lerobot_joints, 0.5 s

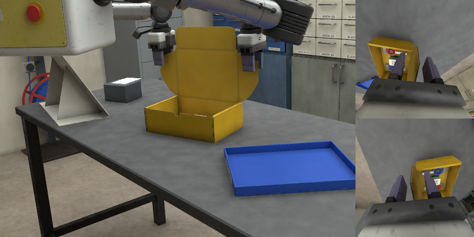R joints 53 54 -56 94 69 -94 -42, 534 -373 207, 0 -1 -100, -97 26 0, 43. L joints 76 0 -85 52 76 -85 -53, 627 -32 208, 0 0 -100, 97 -26 0, 42. Torso joints 444. Base. Camera -908 -695 484, 89 36 -28, 36 -93 -7
{"right_j1.pos": 52.9, "right_j2.pos": 54.0, "right_j3.pos": -56.1, "right_j4.pos": 93.6, "right_j5.pos": 69.0, "right_j6.pos": -93.6, "right_j7.pos": -42.4, "right_grip.pos": 46, "left_j1.pos": 75.9, "left_j2.pos": 0.3, "left_j3.pos": -84.8, "left_j4.pos": 52.5, "left_j5.pos": 75.7, "left_j6.pos": -85.5, "left_j7.pos": -53.0, "left_grip.pos": 45, "t1.pos": 444.1, "forward.pos": 0.0, "left.pos": 0.0, "turn_left.pos": 0.0}

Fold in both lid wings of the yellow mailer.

{"right_j1.pos": 52.9, "right_j2.pos": 54.0, "right_j3.pos": -55.9, "right_j4.pos": 93.4, "right_j5.pos": 69.5, "right_j6.pos": -93.5, "right_j7.pos": -42.8, "right_grip.pos": 4, "left_j1.pos": 76.8, "left_j2.pos": 0.4, "left_j3.pos": -86.5, "left_j4.pos": 52.6, "left_j5.pos": 77.5, "left_j6.pos": -84.7, "left_j7.pos": -52.7, "left_grip.pos": 1, "t1.pos": 443.7, "forward.pos": 0.0, "left.pos": 0.0, "turn_left.pos": 0.0}
